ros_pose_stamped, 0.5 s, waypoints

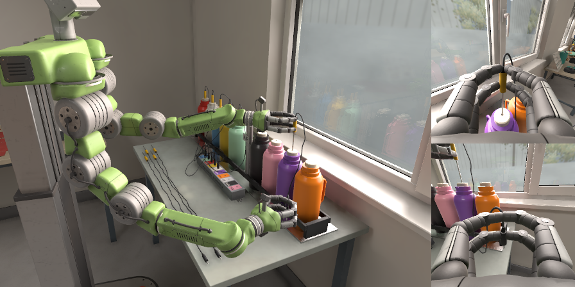R 655 -325 218, 90 43 0, 43 -90 0, 0, tips 18 -5 129, 18 4 129, -18 10 129, -18 -10 129. L 776 -70 391, 82 -57 0, -57 -82 -1, 2, tips 18 9 146, 18 -9 146, -18 -12 146, -18 13 147. Base. Camera 234 -1089 791, 22 89 -39, 97 -24 -1
right_pose: {position: {x: 0.6555, y: -0.3254, z: 0.2182}, orientation: {x: -0.690, y: -0.156, z: -0.689, w: 0.156}}
right_gripper: {position: 0.0000}
right_thumb: {thumb_x: 0.0179, thumb_y: -0.0049, thumb_z: 0.1286}
right_index: {index_x: 0.0184, index_y: 0.0042, index_z: 0.1291}
right_middle: {middle_x: -0.0184, middle_y: 0.0105, middle_z: 0.1287}
right_ring: {ring_x: -0.0184, ring_y: -0.0104, ring_z: 0.1286}
left_pose: {position: {x: 0.7762, y: -0.0705, z: 0.3913}, orientation: {x: 0.675, y: -0.213, z: 0.675, w: 0.207}}
left_gripper: {position: 0.0016}
left_thumb: {thumb_x: 0.0183, thumb_y: 0.0087, thumb_z: 0.1461}
left_index: {index_x: 0.0184, index_y: -0.0089, index_z: 0.1461}
left_middle: {middle_x: -0.0184, middle_y: -0.0122, middle_z: 0.1465}
left_ring: {ring_x: -0.0184, ring_y: 0.0126, ring_z: 0.1465}
base: {forward: 0.0000, left: 0.0000, turn_left: 0.000}

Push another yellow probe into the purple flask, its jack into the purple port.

right_pose: {position: {x: 0.6554, y: -0.3255, z: 0.2183}, orientation: {x: -0.690, y: -0.157, z: -0.689, w: 0.156}}
right_thumb: {thumb_x: 0.0182, thumb_y: 0.0143, thumb_z: 0.1133}
right_index: {index_x: 0.0184, index_y: -0.0244, index_z: 0.1027}
right_middle: {middle_x: -0.0184, middle_y: -0.0195, middle_z: 0.1046}
right_ring: {ring_x: -0.0184, ring_y: 0.0190, ring_z: 0.1039}
left_pose: {position: {x: 0.7756, y: -0.0704, z: 0.3853}, orientation: {x: 0.675, y: -0.213, z: 0.675, w: 0.207}}
left_gripper: {position: 0.0003}
left_thumb: {thumb_x: 0.0183, thumb_y: 0.0025, thumb_z: 0.1433}
left_index: {index_x: 0.0184, index_y: -0.0002, index_z: 0.1421}
left_middle: {middle_x: -0.0184, middle_y: -0.0008, middle_z: 0.1421}
left_ring: {ring_x: -0.0184, ring_y: 0.0021, ring_z: 0.1419}
base: {forward: 0.0000, left: -0.0001, turn_left: 0.000}
